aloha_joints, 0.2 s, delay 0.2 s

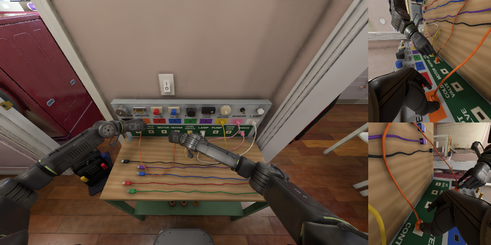R joints 44 18 -69 84 20 -34 -31, 589 50 884, 75 -4 -66, 5 100 0, 17, tips 13 19 105, 13 60 105, 6 37 62, -9 33 55, -18 32 49. L joints 37 55 -47 96 82 -32 -86, 604 237 962, 76 4 -64, -5 100 0, 19, tips 12 -17 104, 12 -60 105, 6 -37 62, -8 -34 55, -18 -33 49. Torso joints 789. Base. Head 0 45. Camera 138 1 1462, 70 0 -71, 0 -100 0
[0.650, 0.960, -0.821, 1.671, 1.426, -0.554, -1.498, 0.23, 0.012, -0.017, 0.104, 0.012, -0.060, 0.105, 0.006, -0.037, 0.062, -0.008, -0.034, 0.055, -0.018, -0.033, 0.049, 0.767, 0.310, -1.205, 1.469, 0.356, -0.593, -0.547, 0.21, 0.013, 0.019, 0.105, 0.013, 0.060, 0.105, 0.006, 0.037, 0.062, -0.009, 0.033, 0.055, -0.018, 0.032, 0.049, 0.789, 0.000, 0.000, 0.000, 0.000, 0.785]

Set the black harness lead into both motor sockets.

[0.398, 0.994, -0.644, 2.016, 0.599, -0.684, -0.608, 0.20, 0.012, -0.019, 0.104, 0.012, -0.059, 0.105, 0.006, -0.037, 0.062, -0.008, -0.034, 0.055, -0.018, -0.033, 0.049, 0.529, 0.367, -1.036, 1.871, -0.056, -1.032, -0.263, 0.19, 0.013, 0.020, 0.105, 0.013, 0.059, 0.105, 0.006, 0.036, 0.063, -0.009, 0.033, 0.055, -0.018, 0.033, 0.050, 0.789, -0.001, 0.000, 0.001, 0.002, 0.787]
